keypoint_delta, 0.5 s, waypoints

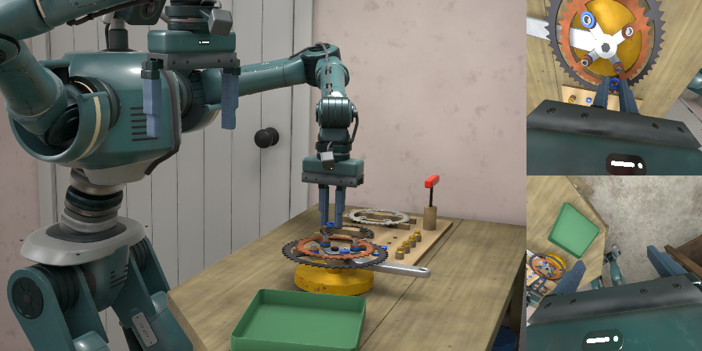R -91 133 996, 0 100 1, -74 0 -67, 110. L 138 376 1438, 0 100 0, -90 0 43, 18. Base. Camera 1339, 0 20 98, 100 -1 0

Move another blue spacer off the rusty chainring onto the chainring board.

R500500500 L624501650505500498495500503 B500500500
